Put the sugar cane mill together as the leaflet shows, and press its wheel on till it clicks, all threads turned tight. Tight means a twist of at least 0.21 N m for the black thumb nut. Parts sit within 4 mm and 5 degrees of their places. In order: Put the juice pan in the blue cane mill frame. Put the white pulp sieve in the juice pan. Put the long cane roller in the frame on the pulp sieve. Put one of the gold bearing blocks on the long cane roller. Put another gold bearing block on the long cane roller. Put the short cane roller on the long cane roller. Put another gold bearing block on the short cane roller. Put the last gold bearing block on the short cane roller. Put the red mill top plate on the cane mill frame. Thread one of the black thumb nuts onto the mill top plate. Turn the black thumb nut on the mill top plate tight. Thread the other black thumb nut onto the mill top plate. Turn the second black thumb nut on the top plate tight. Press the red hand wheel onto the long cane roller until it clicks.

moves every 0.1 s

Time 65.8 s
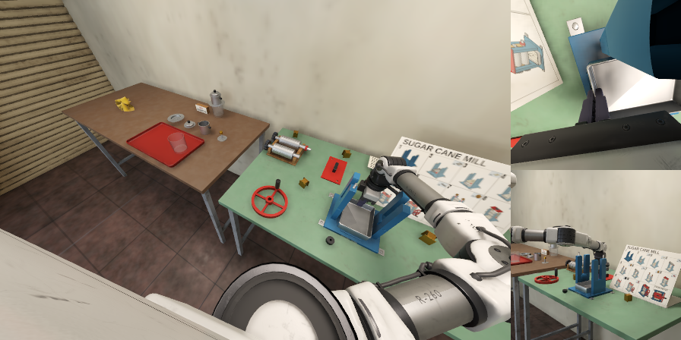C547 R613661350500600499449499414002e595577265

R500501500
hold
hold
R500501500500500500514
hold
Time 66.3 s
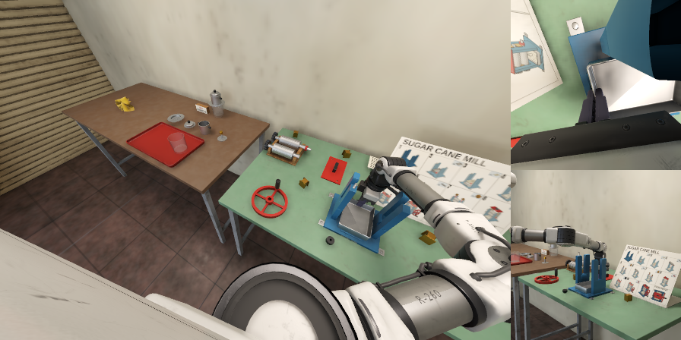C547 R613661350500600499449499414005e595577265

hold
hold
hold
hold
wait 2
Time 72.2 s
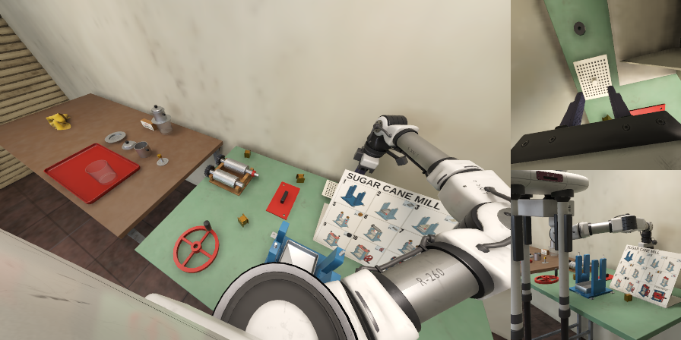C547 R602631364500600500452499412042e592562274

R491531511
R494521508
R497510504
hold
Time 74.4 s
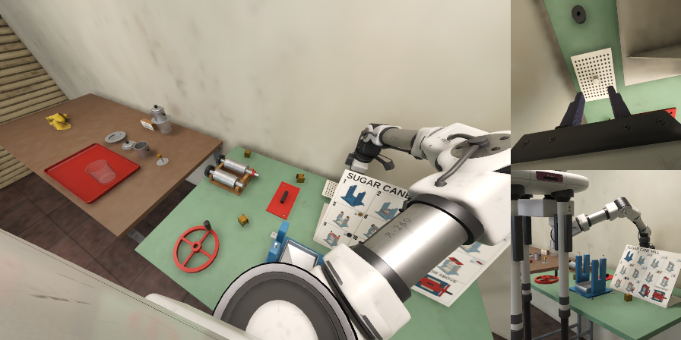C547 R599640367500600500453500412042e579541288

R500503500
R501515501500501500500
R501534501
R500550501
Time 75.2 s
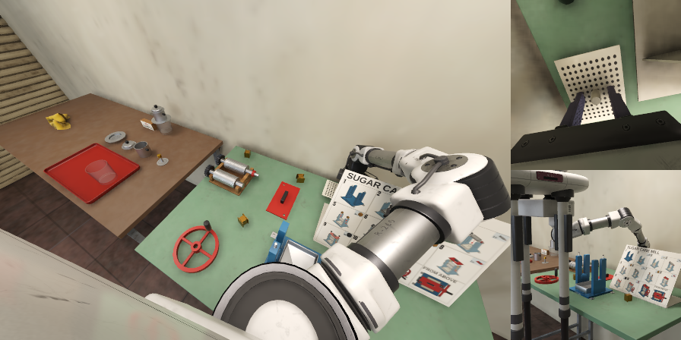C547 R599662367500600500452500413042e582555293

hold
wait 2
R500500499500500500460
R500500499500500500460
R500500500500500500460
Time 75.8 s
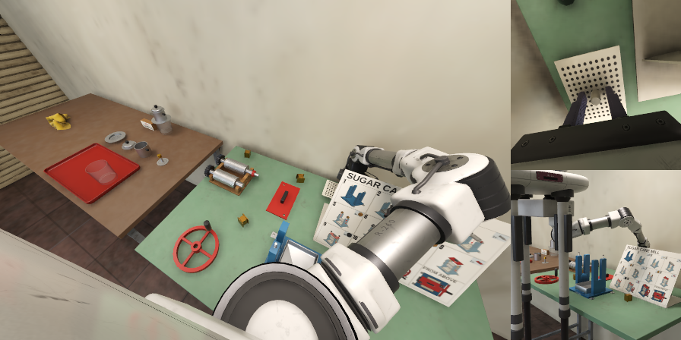C547 R599662367500600500452500413028e582555293

R500500500500500500465
hold
R500500500
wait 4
R500487500e505500492
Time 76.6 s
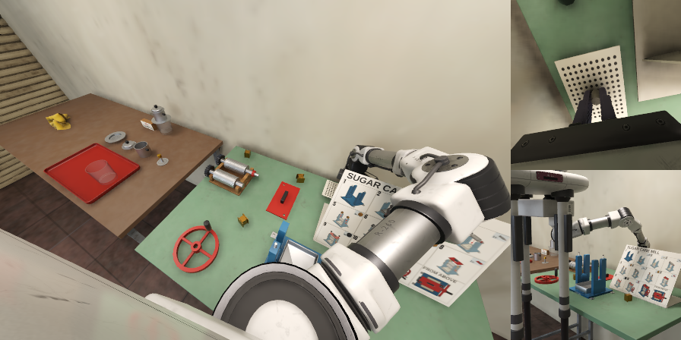C547 R599662367500600500452500413014e582555293

R500473500e509498484
R500456500e510493478
R500447500e509492477
R500440500e506488480
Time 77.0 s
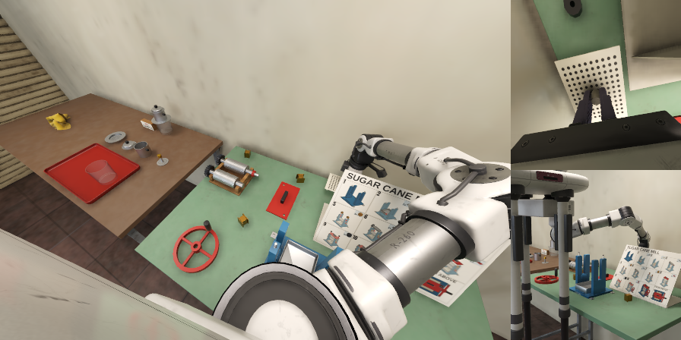C547 R599647367500600500452501412014e585552285

R500439500e504489483
R500438500e501486487
R500439500e501490489
R500439500e501494492
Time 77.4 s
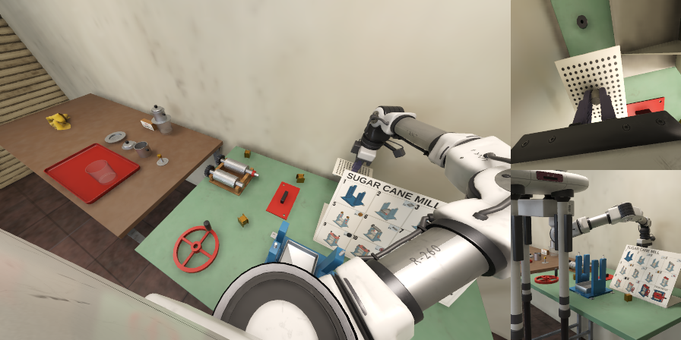C547 R599625367500600500452501412014e586547279

R500440500e501497495
R500442500e498494499
R500445500
R500457500
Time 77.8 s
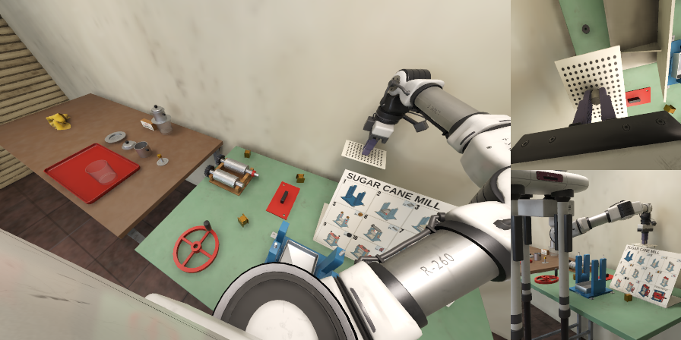C547 R599598367500600500452500412014e585544277

R500469500
R500486500
R500495500
hold
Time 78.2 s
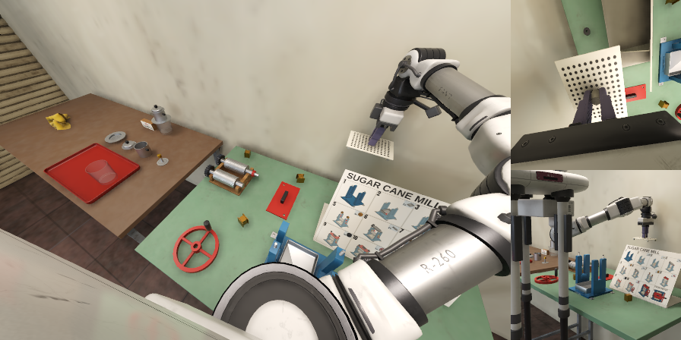C547 R599590367500600500452500412014e584541278

hold
B499501499
B498505497
B497510494
B496515490
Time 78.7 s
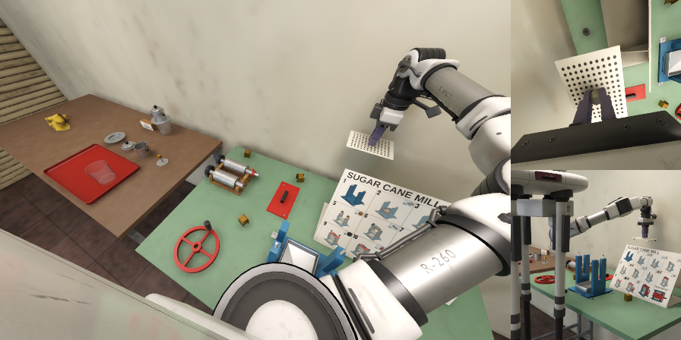C547 R599590367500600500452500412014e583541278

B494520487
B493525483
B491530481
B490534478
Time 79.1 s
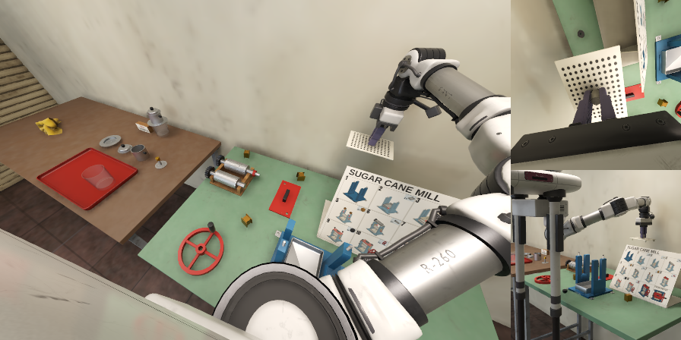C547 R599590367500600500452500412014e583541278

B489537476
B489540473
B488543472
B488545471
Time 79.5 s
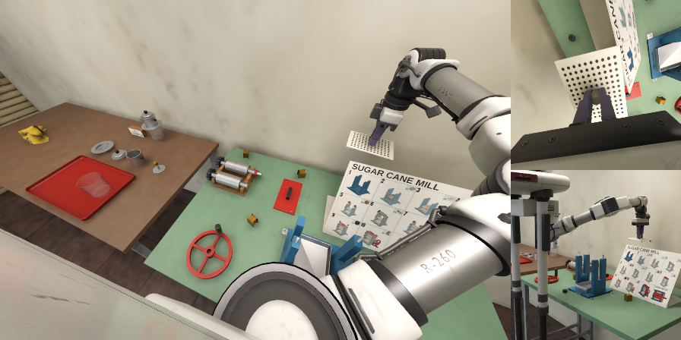C547 R599590367500600500452500412014e583541278

B488546470
B487546469
B487547469
R500500500 B487546470
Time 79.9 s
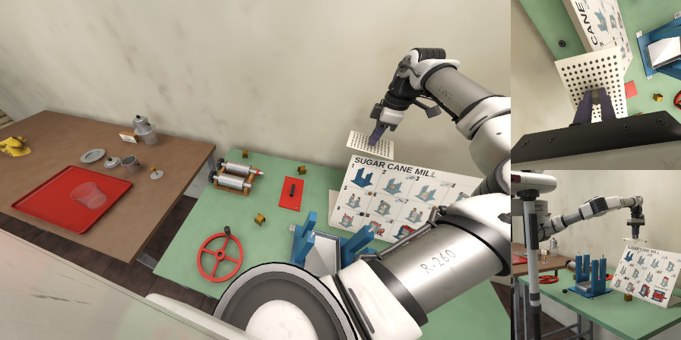C547 R599590367500600500452500412014e583541278

B488545471
B488543472
B489540474
B489537476
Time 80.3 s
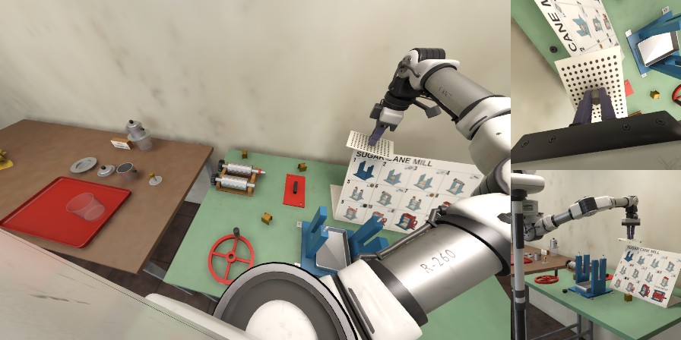C547 R599590367500600500452500412014e584541278

B490533478
B491530480
B493525483
B494521487
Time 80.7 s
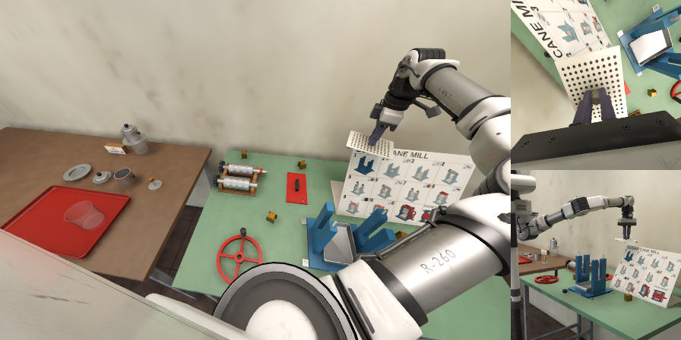C547 R599590367500600500452500412014e584541278

B496515490
B497510493
B499505496
hold
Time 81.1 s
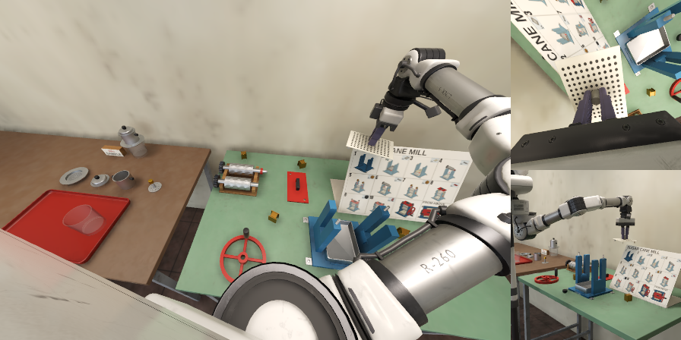C547 R599590367500600500452500412014e584541278

hold
hold
hold
hold
hold
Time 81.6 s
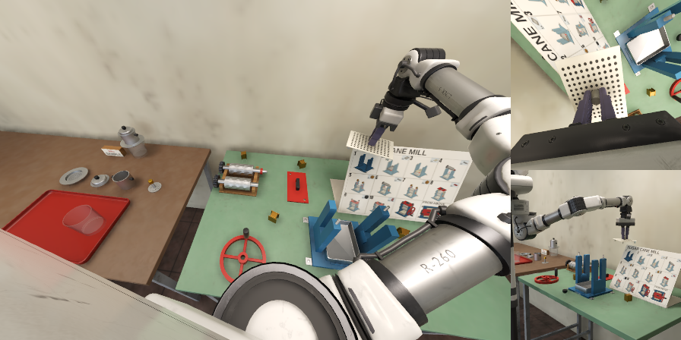C547 R599590367500600500452500412014e584541278

hold
R497502491500505500500e505503490
R493504481500511500500e510505479
R489507469500519500500e514508466
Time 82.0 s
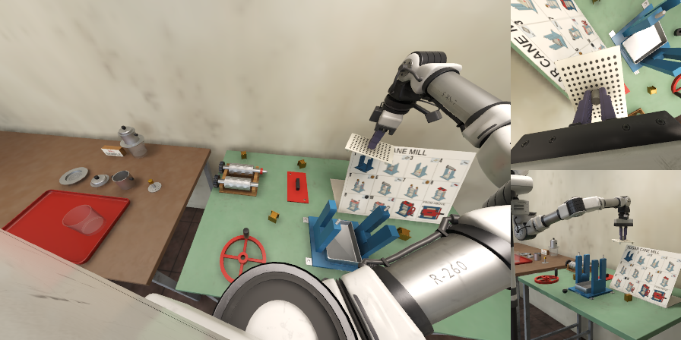C547 R597591362501600500443501418014e585542274

R485508460500524500500e514507458
R483510453500528501500e512504451
R481510449500530501500e510507449
R481511447500532501500e506506448
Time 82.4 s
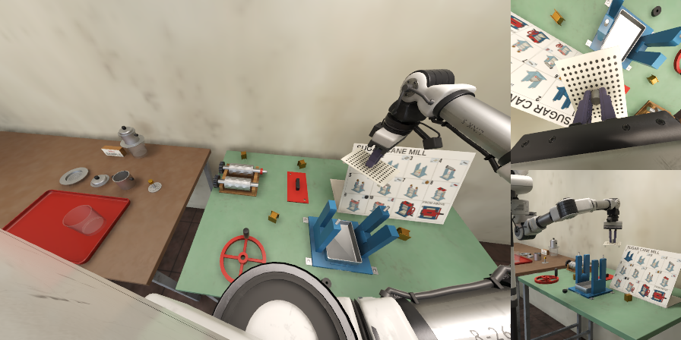C547 R591595346501600501419501441014e591544255

R480512447499532501500e502504449
R480511448499532501500e501508450
R481511449500531501500e498509451
R483510453500529500500
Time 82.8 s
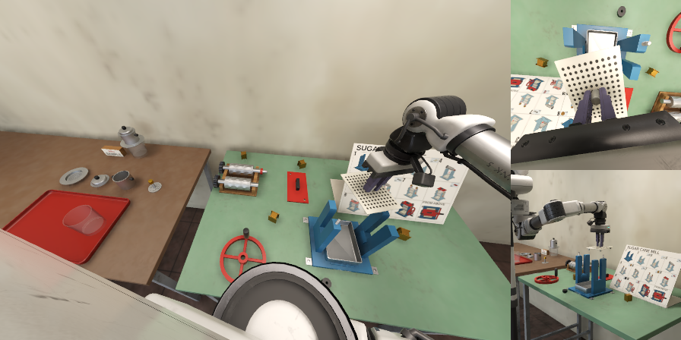C547 R583600323500600501401501487014e591547235

R485509458499525500500
R488507469499519501500
R492505479500513501500
R496502489
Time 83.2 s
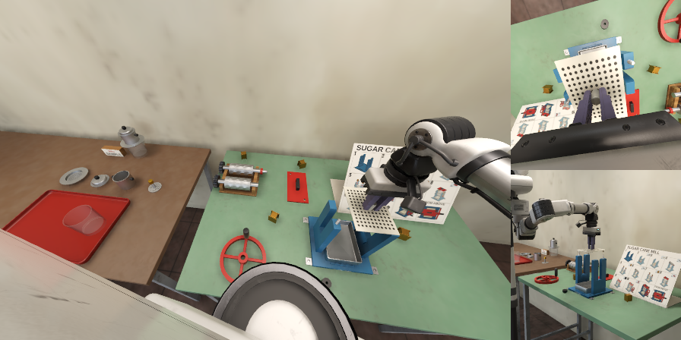C547 R578603311500600500401500512014e587546221

hold
hold
hold
hold
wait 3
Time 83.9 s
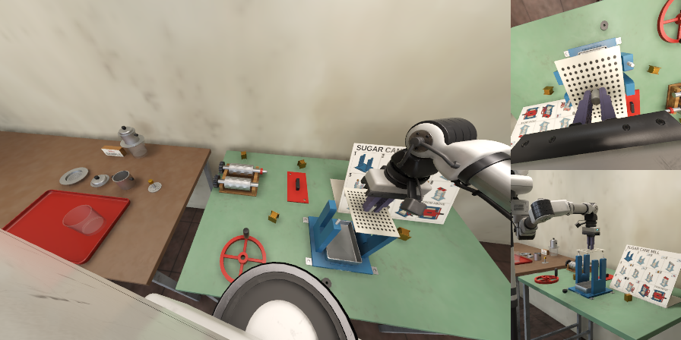C547 R578602311500600500401500511014e587546220

R500509501
R500520501500501500500
R500531501
R500537500
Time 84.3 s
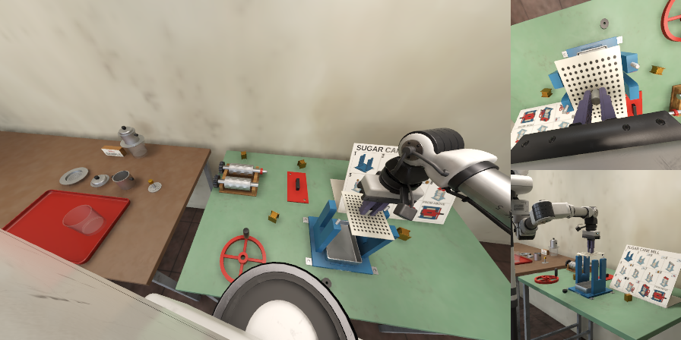C547 R578608311500600500401500512014e588548221

R500545500
R500552500
R500555500
R499555500
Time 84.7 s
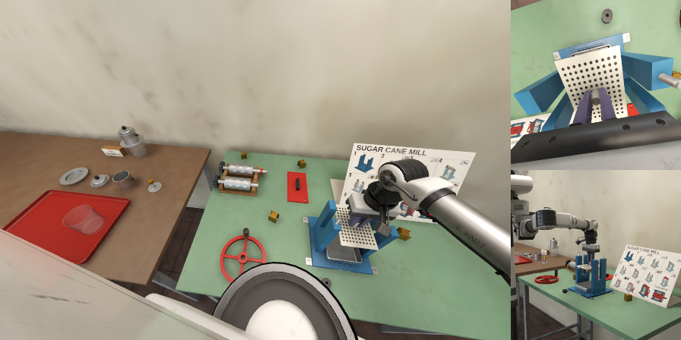C547 R578630311500600500401500512014e591557222

R500552500
R500548500
R500537500
R500525500
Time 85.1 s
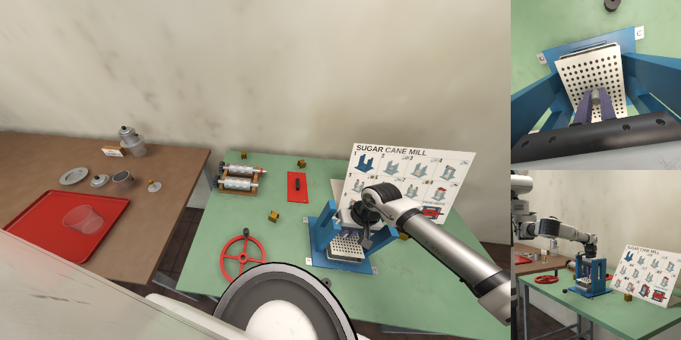C547 R578649311500600500401500512014e593567225

R500512500
R500504500
hold
hold
R500500500499500500500
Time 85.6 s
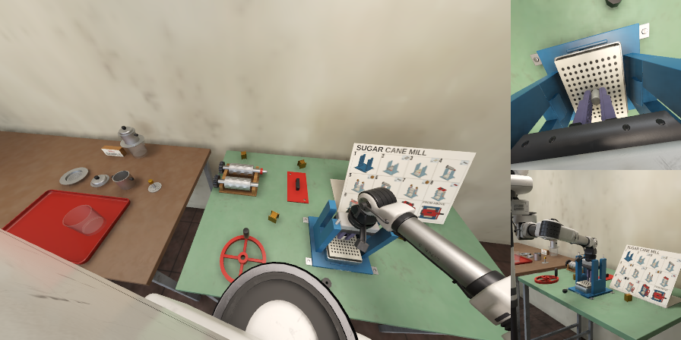C547 R578652311500600500401500512014e594568225

hold
hold
hold
R500500499
hold
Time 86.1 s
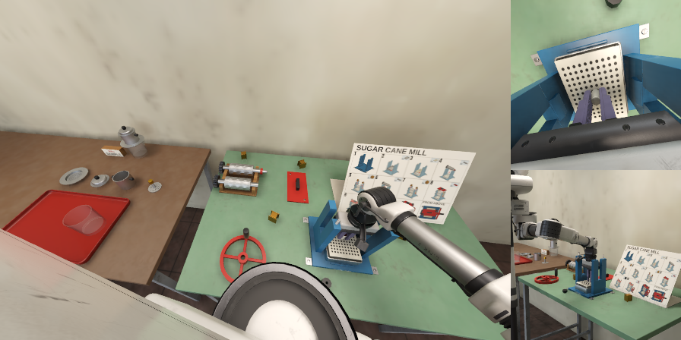C547 R578652311500600499401500512014e594568226

R500502499
R499503499
R499505500
R500505500
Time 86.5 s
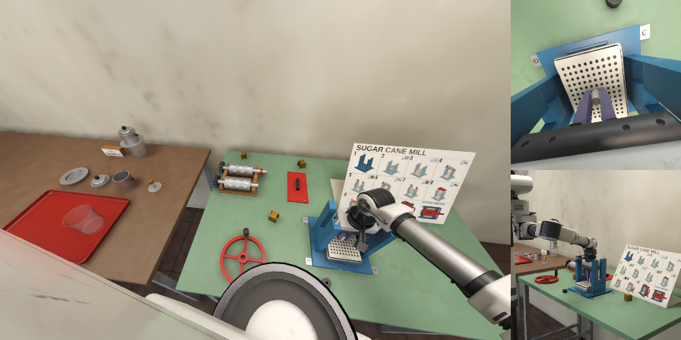C547 R578654311500600499401500512014e594569226

R500505500
R500504500
R500505500
R501505500
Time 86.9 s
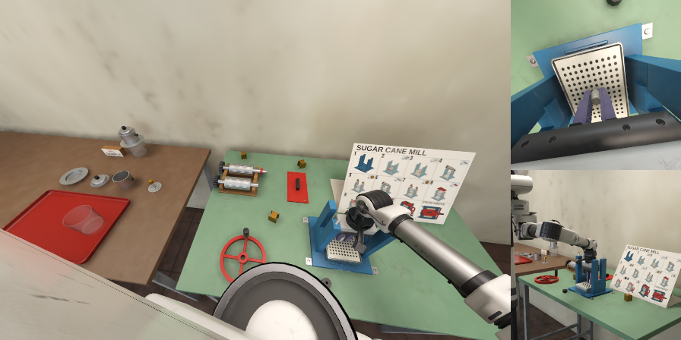C547 R578655311500600499401500512014e594570226

R500505500
R500505500
R500505500
R500505500
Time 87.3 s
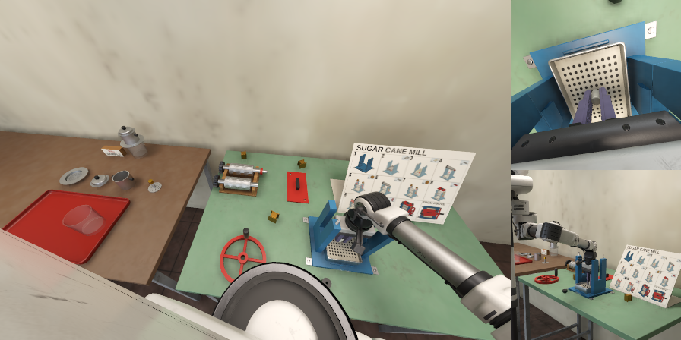C547 R578658311500600499401500512014e594571226

R500504500
R500500500
hold
hold
hold
hold
hold
R500500500500500500511
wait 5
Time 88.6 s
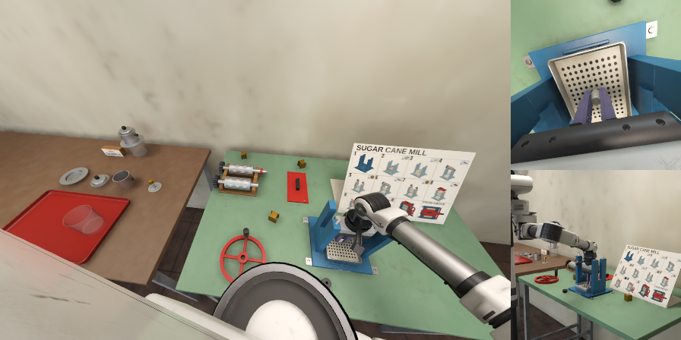C547 R578658311500600500401500512014e594572226

hold
hold
hold
hold
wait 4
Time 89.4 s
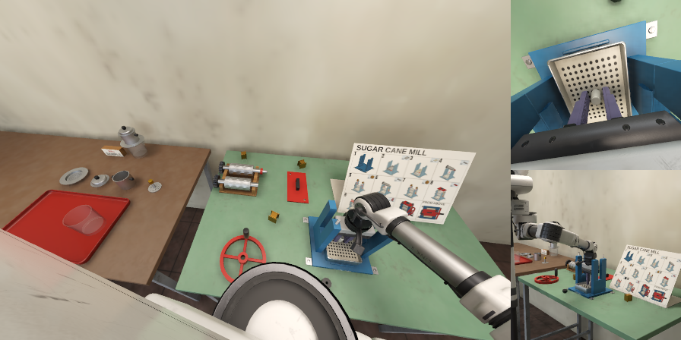C547 R578658311500600500401500512025e594571226

R500488500
R500475500
R500463500
R500457500
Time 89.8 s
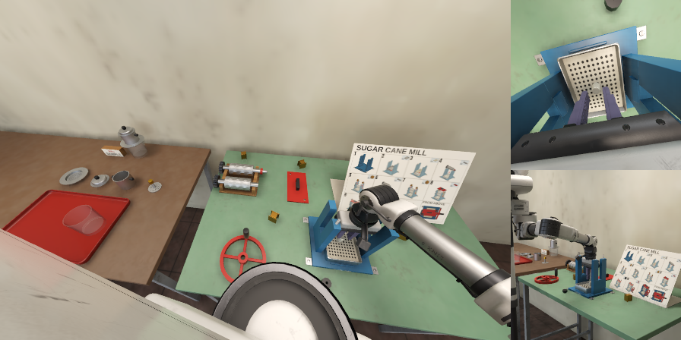C547 R578648311500600500401500512025e594567225

R500454500
R500453500
R500453500
R500453500
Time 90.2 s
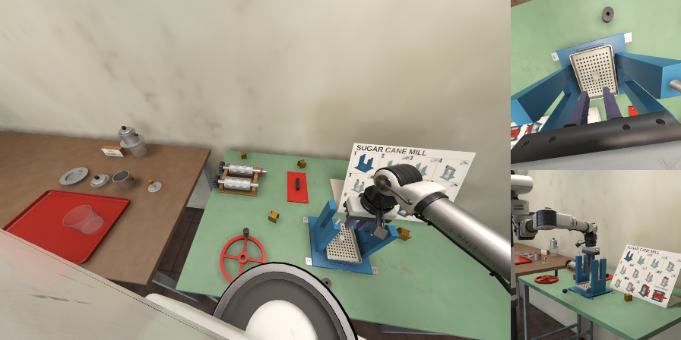C547 R578628311500600500401500512025e591556223

R500453500
R500454500
R497458503
R491464508500499500540e498488507
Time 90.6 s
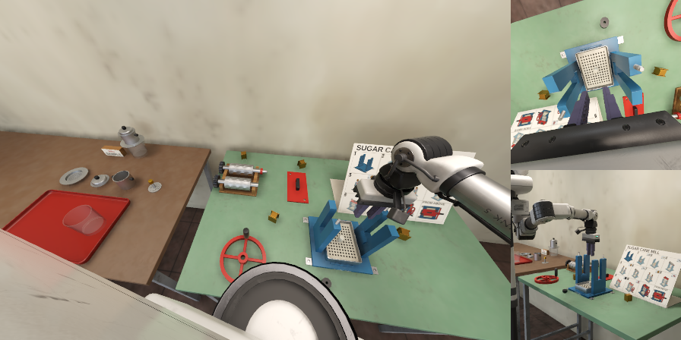C547 R577610311500600500401500512025e588547221

R481476518500499500540e507503520
R472489527500499500540e512508533
R462500536500496500540e511503547
R455507542500491500540e508499556
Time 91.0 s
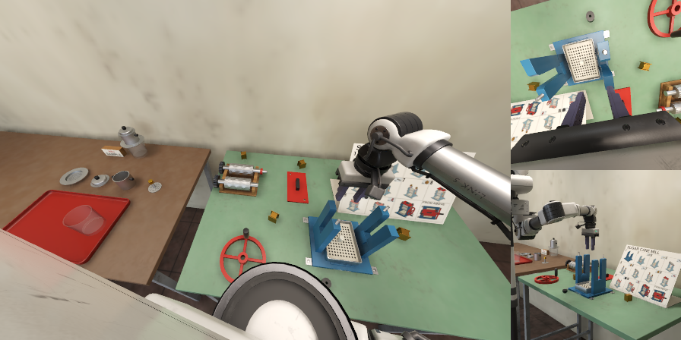C547 R567606321500600500400501510040e591548233

R451513544501484500539
R452518544501478500500
R453520543502475501500
R454521543502474501500
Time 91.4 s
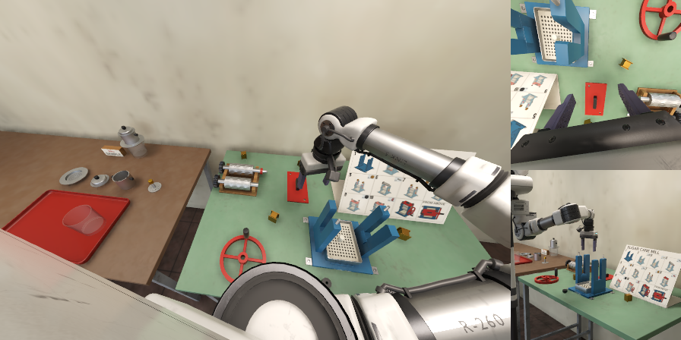C547 R548612338500600501402500482078e592550259

R454521542502474501500
R453521543501474500500
R453521543501474500500
R453520543502473501500
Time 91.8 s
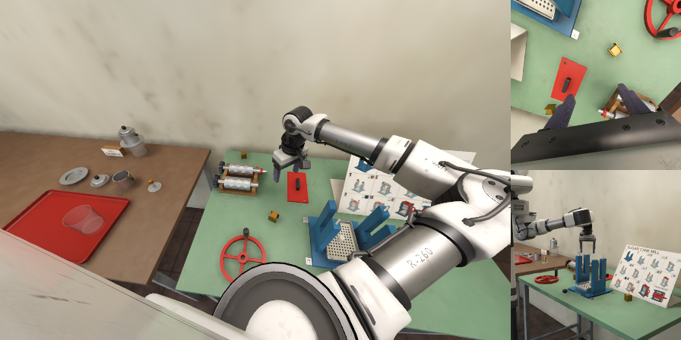C547 R526622357499600502417500444079e586555284

R454520542502474502500
R454520542502474501500
R454521542501474501500
R454521543501474501500
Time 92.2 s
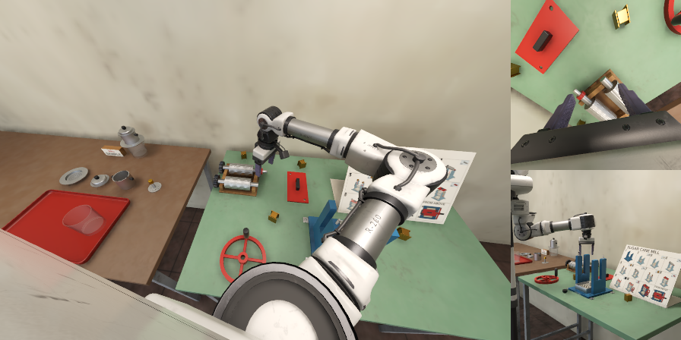C547 R507630374496600502443500418079e574563306

R454521543501474501500
R455521542501474501500
R458519539501476502500
R463516535501479502500
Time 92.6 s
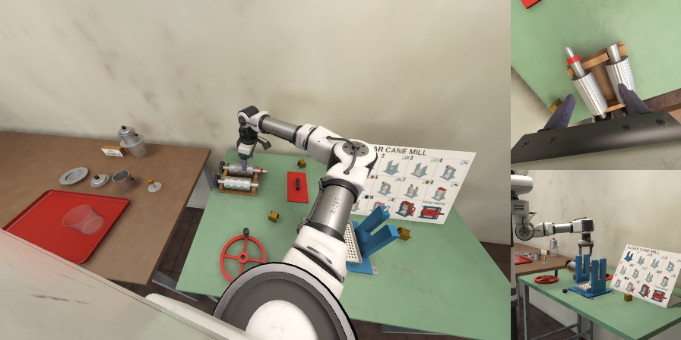C547 R489638390494600501475499403079e557570323

R472512527501484501500
R481508518501489501500
R492504509
R498501504501498500500
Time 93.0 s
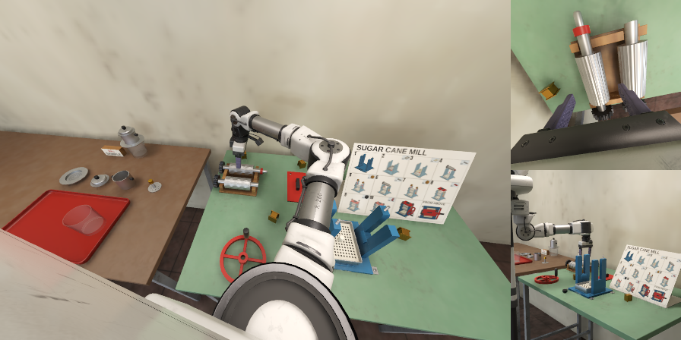C547 R482641396493600500488499401079e546574329

hold
hold
hold
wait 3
R502509500
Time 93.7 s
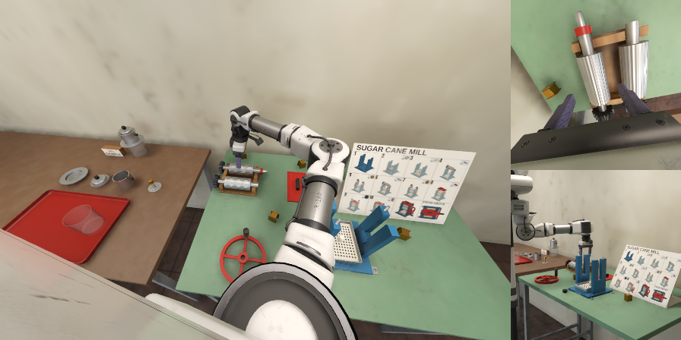C547 R482641397493600501488500401079e546574329

R503518500500501500500
R503525500
R502525500
R501525500
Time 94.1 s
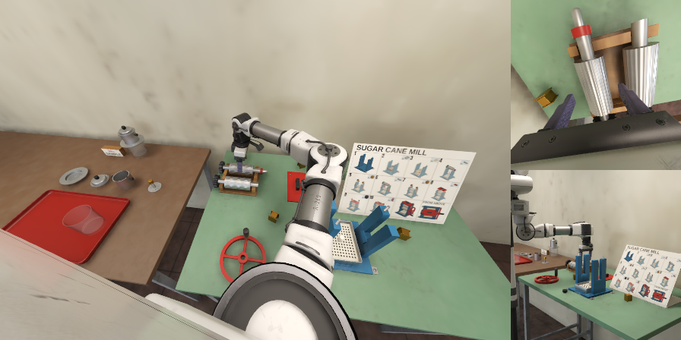C547 R483649397493600501487500401079e546578329

R500523500
R499521500
R500517500
R500511500
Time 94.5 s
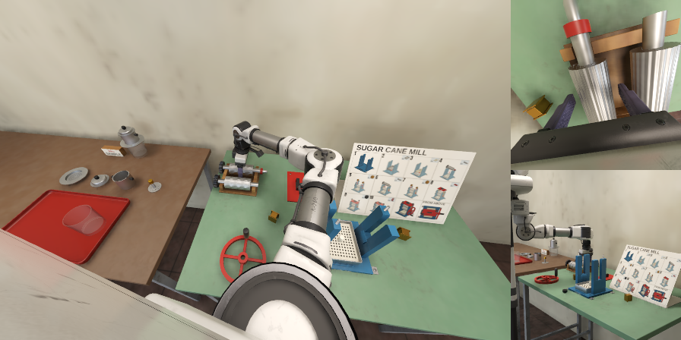C547 R483658397493600501488500401079e546583329

R500504500
hold
R500499500500500500460
R500500500500500500460
R500500500500500500460
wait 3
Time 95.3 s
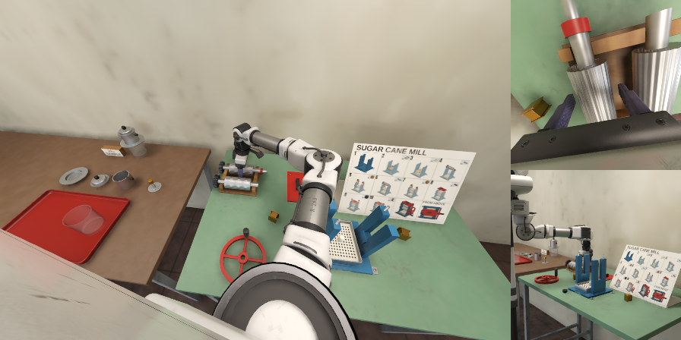C547 R483659397493600501488500401079e545583329

hold
R500500500500500500460
R500500500500500500460
R500500500500500500490
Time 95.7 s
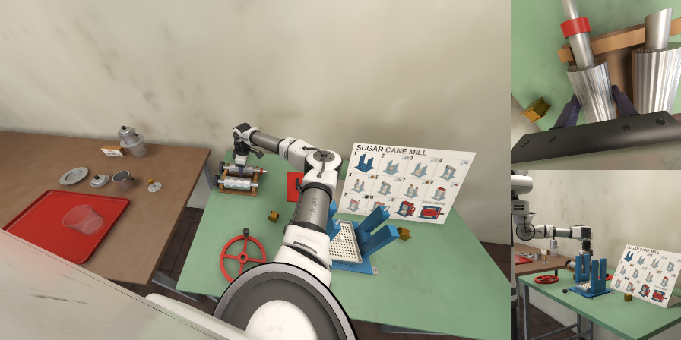C547 R483659397493600501488500401055e545583329

R500500500500500500490
R500500500500500500490
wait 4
R500488500
R500476500
R500461500
R503453497501500501500
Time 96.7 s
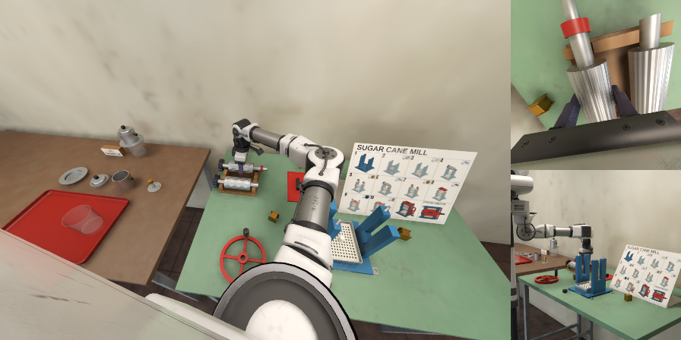C547 R483653396494600500488500401055e546580328

R511450490
R520456482
R531463472e538486476
R540468463500500501500e546488467
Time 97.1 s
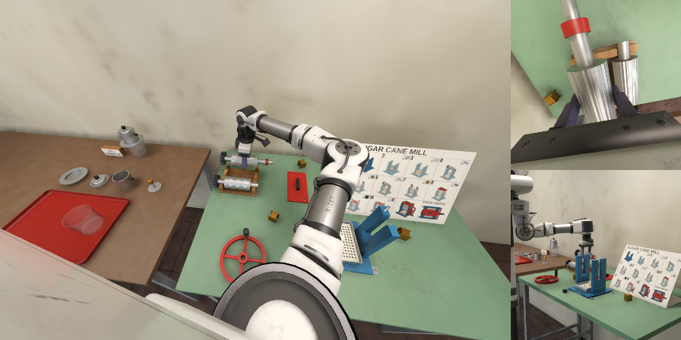C547 R490637390493600501488500401055e556572323

R545469459e548486461
R546468458e545483457
R545467458e541482454
R546468458e538484451
